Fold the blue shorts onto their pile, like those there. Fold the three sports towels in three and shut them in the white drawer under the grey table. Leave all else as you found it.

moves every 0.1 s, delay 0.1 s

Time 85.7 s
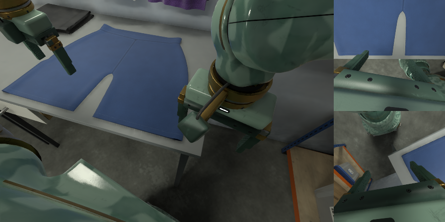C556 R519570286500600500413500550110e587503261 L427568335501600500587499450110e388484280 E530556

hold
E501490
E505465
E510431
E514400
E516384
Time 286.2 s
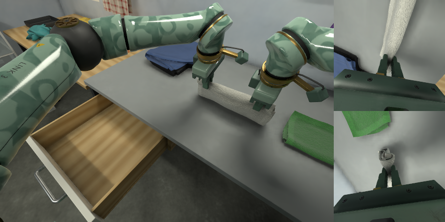C546 R566580335519595525441532426011e600519264 L535581361519595525441532426012e454530327 E522546

R481478476503500497500 L481478476503500497500
R481478476503500497500 L482477476503500497500
R481478477503501497500 L482477476503500498500
R481477477503501497500 L481477476503500498500
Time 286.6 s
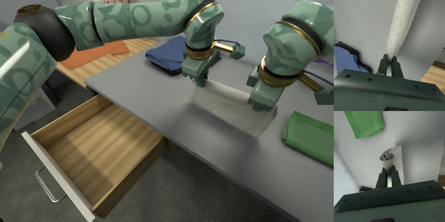C546 R559571325523593529442537427011e600512261 L527571352524593529442538428012e442526328 E522546

R482478478503500498500 L482479477503500498500
R489486486 L489486485502500498500
R497495495501500499500
L500500500
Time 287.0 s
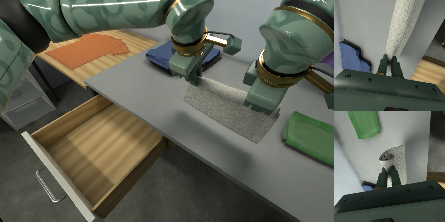C546 R552563317526591533443542429011e599506260 L520563343526591533443542429012e434522327 E522546

hold
hold
hold
R500500499
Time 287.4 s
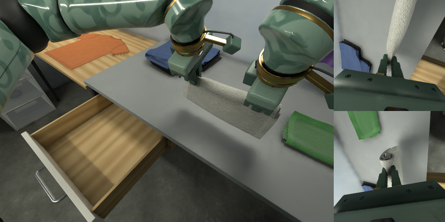C546 R552563317526591533443542429011e598506260 L520563343526591533443542429012e433522326 E522546

hold
hold
L500499499
hold
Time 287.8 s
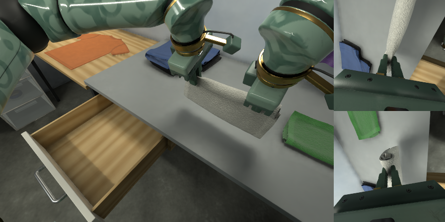C546 R552563317526591533443542429011e598506260 L520563343526591533443542429012e433522326 E522546

hold
hold
hold
hold
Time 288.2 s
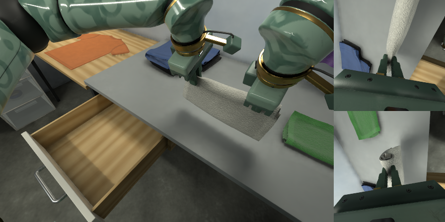C546 R552563317526591533443542429011e598506260 L520563343526591533443542429012e433522326 E522546

hold
hold
hold
hold
